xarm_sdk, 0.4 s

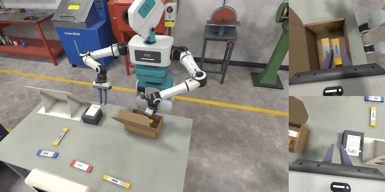R 467 -270 951, 37 1 -93, 0 -100 -1, 26. L 468 63 859, -3 -34 -94, -100 10 0, 29. Base. Camera 1276 380 1869, -70 -27 -67, -30 95 -7
right.set_servo_cartesian([467.4, -270.3, 951.2, -179.6, -21.8, 0.1])
right.set_gripper_position(170)
left.set_servo_cartesian([467.9, 62.6, 859.0, -179.9, -19.9, -95.5])
left.set_gripper_position(195)
base.move(0.0, 0.0, 0.0)

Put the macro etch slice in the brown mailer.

right.set_servo_cartesian([467.3, -270.2, 951.2, -179.6, -21.8, 0.1])
left.set_servo_cartesian([467.7, 63.5, 818.2, -179.9, -20.1, -95.4])
left.set_gripper_position(268)
base.move(0.0, 0.1, 0.0)
